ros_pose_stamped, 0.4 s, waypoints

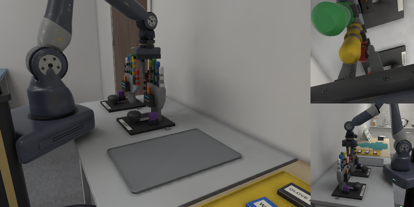R 412 -178 184, 0 1 -100, -82 57 0, 25. Base. Camera -424 -663 362, 84 45 -30, 47 -88 0
pose: {position: {x: 0.4123, y: -0.1780, z: 0.1837}, orientation: {x: -0.464, y: 0.886, z: 0.003, w: 0.002}}
gripper: {position: 0.0247}
base: {forward: 0.0000, left: 0.0000, turn_left: 0.000}

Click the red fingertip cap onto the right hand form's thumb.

pose: {position: {x: 0.4117, y: -0.1786, z: 0.1947}, orientation: {x: -0.464, y: 0.886, z: 0.005, w: 0.001}}
base: {forward: -0.0001, left: 0.0000, turn_left: 0.000}
